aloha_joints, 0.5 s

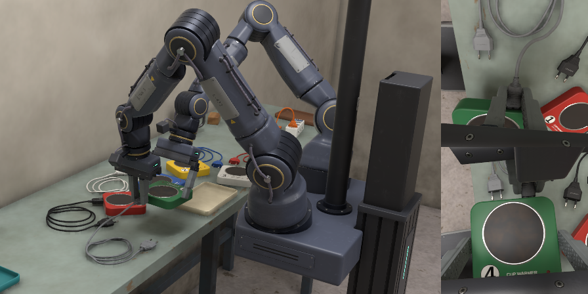R joints -21 50 23 105 -35 26 -19, 376 140 111, 3 43 -90, 100 -8 0, 110. L joints 12 27 9 114 -26 42 -78, 406 218 103, -1 -13 -99, 100 -8 0, 18. Torso joints 526. Camera -495 1577 813, 43 -84 -33, -88 -47 6
[0.205, 0.466, 0.163, 1.998, -0.449, 0.731, -1.361, 0.16, -0.362, 0.880, 0.407, 1.837, -0.610, 0.458, -0.333, 1.00, 0.526]

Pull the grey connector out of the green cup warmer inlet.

[0.260, 0.454, 0.155, 1.977, -0.449, 0.746, -1.429, 0.00, -0.363, 0.877, 0.407, 1.836, -0.607, 0.465, -0.329, 0.91, 0.526]
